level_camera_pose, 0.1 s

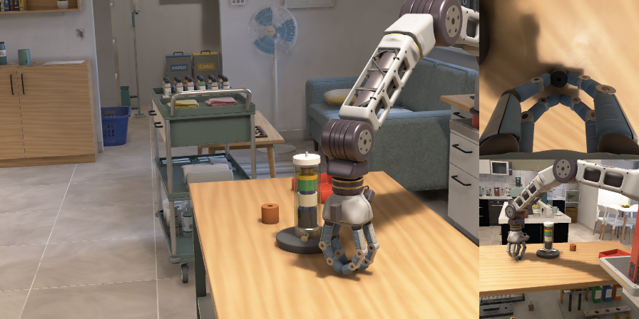R 193 555 1425, 0 100 0, 79 0 -62, 20, tips 19 -18 146, 18 18 146, -18 6 142, -18 -6 142. Camera 572, -1 23 97, 100 3 0
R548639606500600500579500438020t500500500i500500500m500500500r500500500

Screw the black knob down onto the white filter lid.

R548634606500600500579500439005t500512495i500481493m500495497r500506498
